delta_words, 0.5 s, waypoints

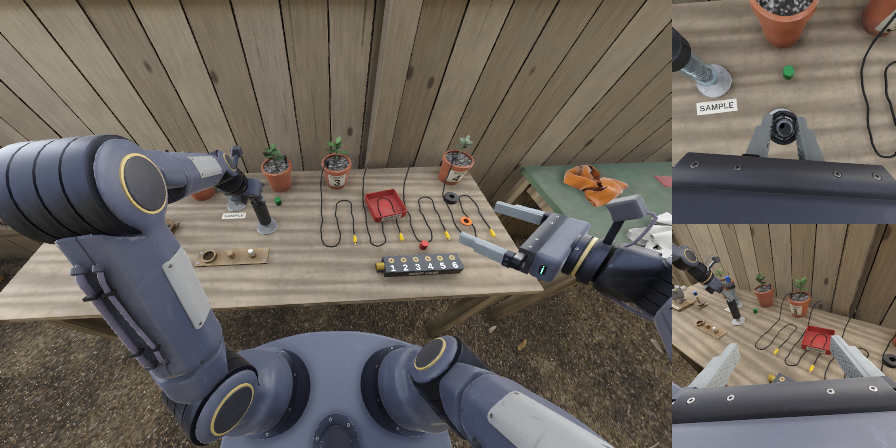R 280 332 257, -57 36 74, 79 -1 61, 110. L -261 525 513, 7 88 47, 99 0 -15, 27. Base. Head -1 52. Camera 683, 0 79 61, 100 0 0

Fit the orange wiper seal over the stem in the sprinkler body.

R right 0 tipaway 0 L up 3 near 1 tipaway 0 open 17
